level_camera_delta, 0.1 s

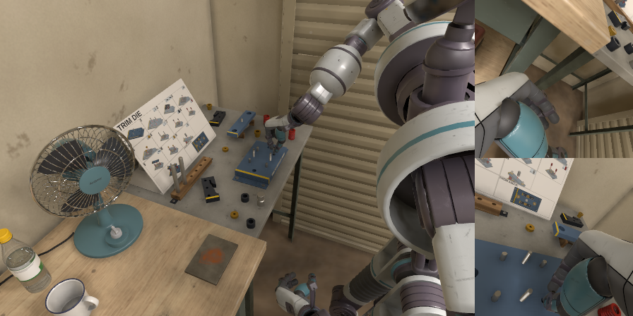R 121 762 1034, -3 100 4, -64 -5 77, 0, tips 22 45 153, 25 69 155, 9 56 78. L 166 917 546, 47 39 79, 84 -49 -25, 40, tips 21 -27 153, 30 -88 155, 6 -88 154. Base. Camera 1695, -2 62 78, 100 4 0

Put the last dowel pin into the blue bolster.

R501502500t502510497i502490497m500499501 L500500500t499500500 B500500500
